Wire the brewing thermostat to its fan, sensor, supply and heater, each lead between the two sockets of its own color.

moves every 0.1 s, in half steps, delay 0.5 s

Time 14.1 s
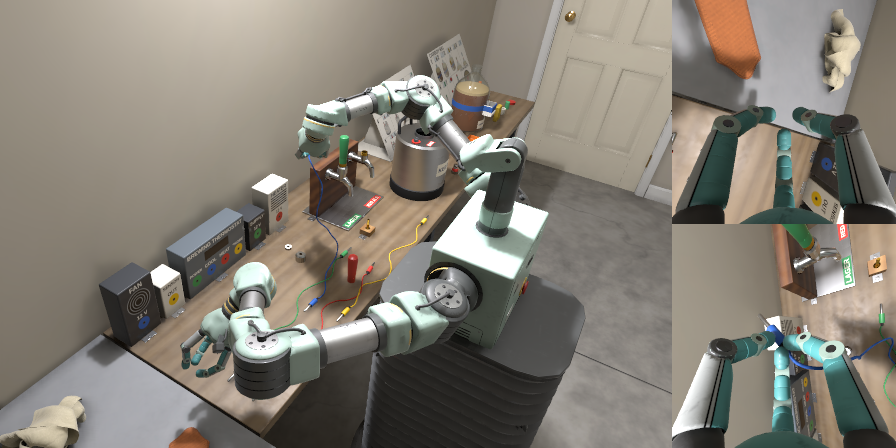C536 R486688591486575565516566427009t500480646i509503644m493501643e561637580 L432740440444577470432436464023t500520646i517490647m483490647e478676391

R427568402502460502500
R435576402502458502500
R443586405502458502500
R449594408502460502500
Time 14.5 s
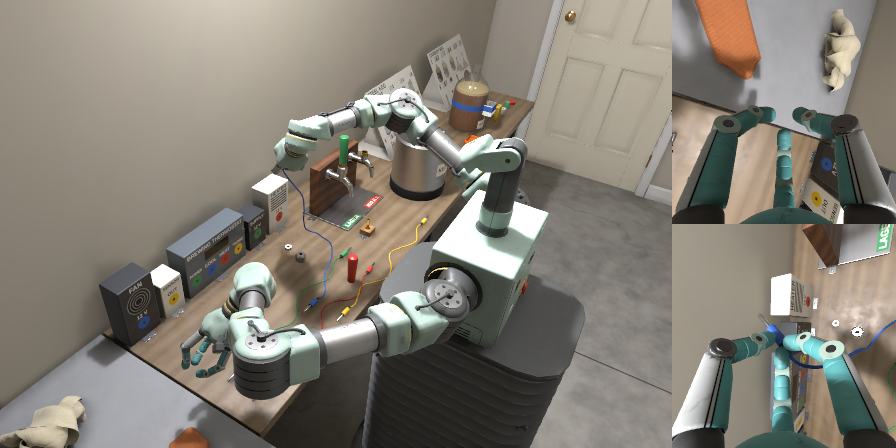C536 R468694578472574561531567433009t500480646i509503644m493501643e550644573 L432740440444577470432436464023t500520646i517490647m483490647e478676391

R454600413500460502500
R459608418500460502500
R464614425500462502500
R467620434500464502500
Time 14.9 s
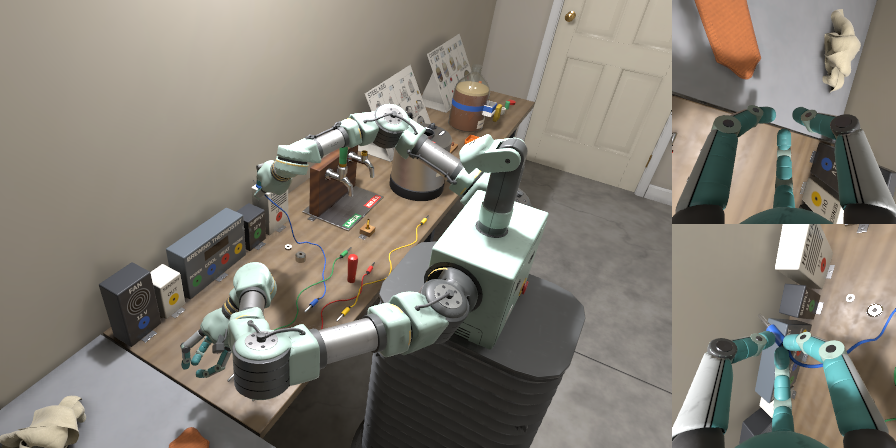C536 R455705563459573555544568442009t500480646i509503644m493501643e541652566 L432740440444577470432436464023t500520646i517490647m483490647e478676391

R469624442500472502500
R470626448500478502500
R471624457
R474620463500492502500
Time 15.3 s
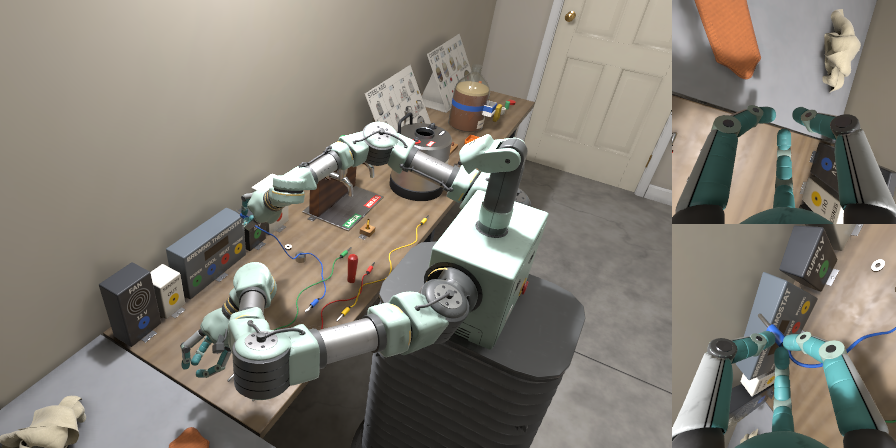C536 R448719551449573546554569451009t500480646i509503644m493501643e535663563 L432740440444577470432436464023t500520646i517490647m483490647e478676391

R476604472
R483586479
R488560488
R493538493
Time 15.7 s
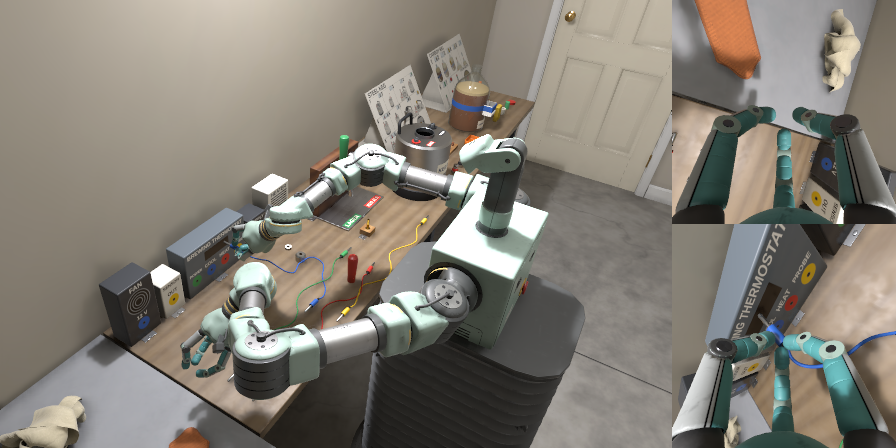C536 R441741540441572536561569462009t500480646i509503644m493501643e531678559 L432740440444577470432436464023t500520646i517490647m483490647e478676391

R499520496
hold
hold
hold
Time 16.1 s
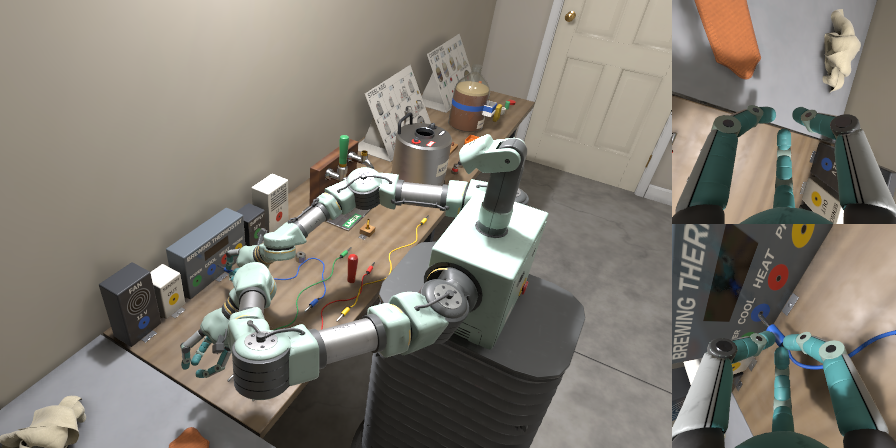C536 R437758535440572535562569463009t500480646i509503644m493501643e529692552 L432740440444577470432436464023t500520646i517490647m483490647e478676391

R502496500
hold
hold
hold
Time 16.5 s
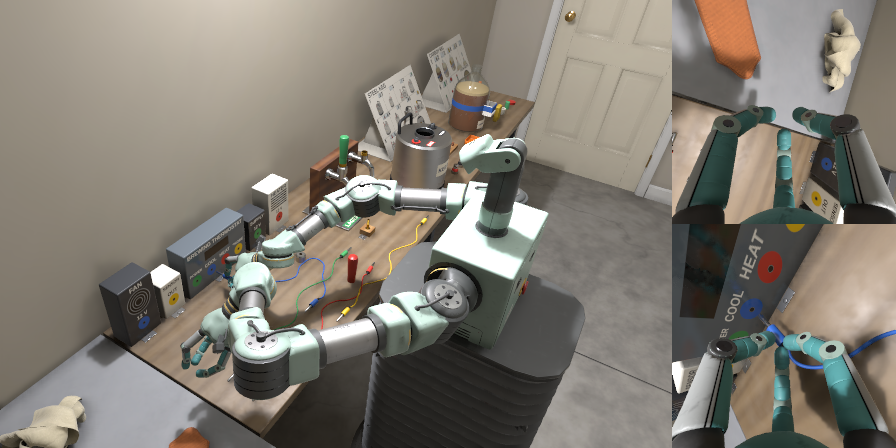C536 R436762534440572535562569463009t500480646i509503644m493501643e528696550 L432740440444577470432436464023t500520646i517490647m483490647e478676391

hold
hold
R504496501
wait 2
R502494502502500500500
R497492504
R491492507504500503500
R486492510
R486496510
R486496512
R488496510
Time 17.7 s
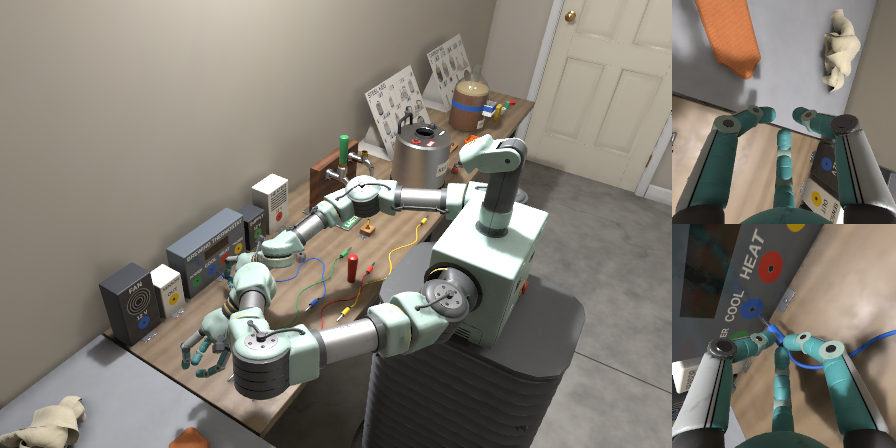C536 R436762534440572535562569463009t500480646i509503644m493501643e528696549 L432740440444577470432436464023t500520646i517490647m483490647e478676391

R492496509
R497496506
R499496504
hold
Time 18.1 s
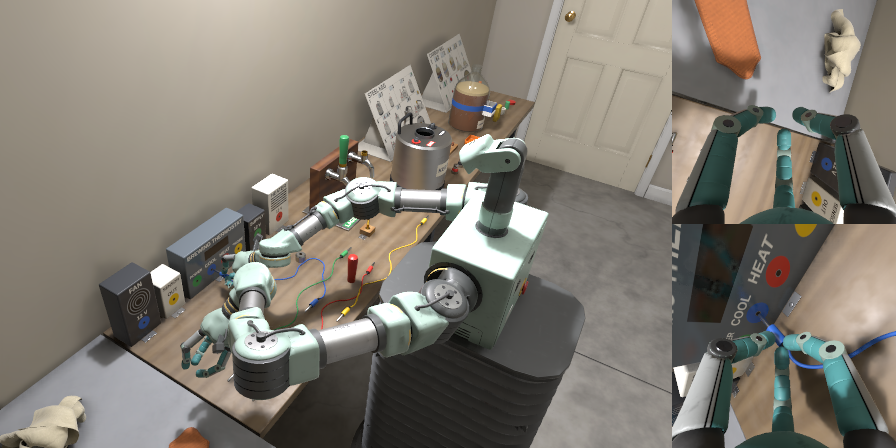C536 R433761536439571536561570464009t500480646i509503644m493501643e528697548 L432740440444577470432436464023t500520646i517490647m483490647e478676391

hold
hold
R502496502
R497496504
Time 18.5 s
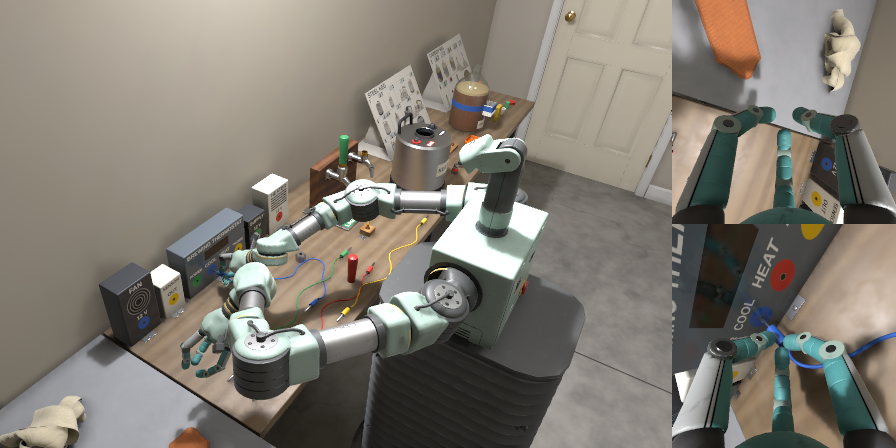C536 R432761537439571536561570464009t500480646i509503644m493501643e528698547 L432740440444577470432436464023t500520646i517490647m483490647e478676391

R493496507
R488494510
R486494512
R485494516
R483494517
R483494515
